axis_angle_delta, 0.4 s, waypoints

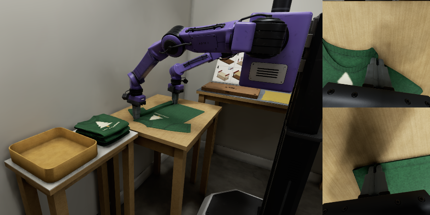R 557 -219 736, 0 0 -100, -98 18 0, 4. L 620 122 736, 0 0 -100, 98 -19 0, 4. Base. Camera 27 920 1149, 46 -82 -34, -87 -50 4

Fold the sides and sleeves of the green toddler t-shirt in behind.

right position: 0.0 0.0 3.1; rotation: -0.31 -0.68 0.66 0.4; gripper: 0.4
left position: 0.0 0.1 3.1; rotation: -0.30 -0.61 0.74 0.4; gripper: 0.4
base: 0.0 0.0 0.0
